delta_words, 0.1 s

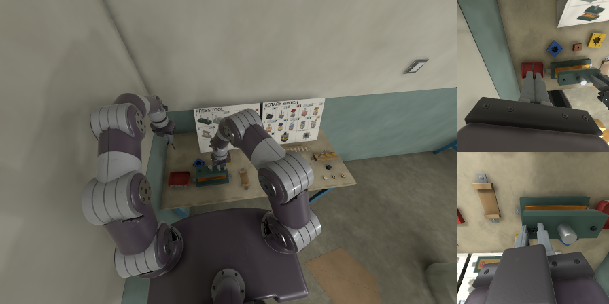R -39 756 417, 0 100 -1, -95 0 -30, 21. L -299 608 493, 0 100 1, 98 1 -17, 4. Camera 886, 0 82 57, 100 0 0

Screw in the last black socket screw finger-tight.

R right 1 down 2 near 2 L right 0 close 4
